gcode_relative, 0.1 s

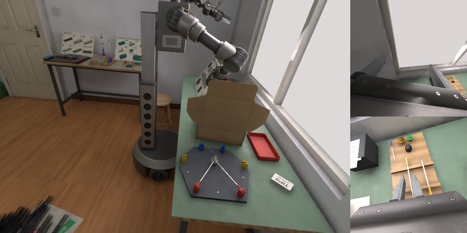R 475 -181 834, 66 -3 -75, -5 -100 0, 18. L 507 349 1338, 93 -17 -34, -25 -95 -21, 110. Base. Camera 67 -1347 1395, 3 85 -52, 100 1 7

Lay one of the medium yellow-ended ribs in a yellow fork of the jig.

T1 G91 G1 X-0.4 Y0.3 Z-5.2
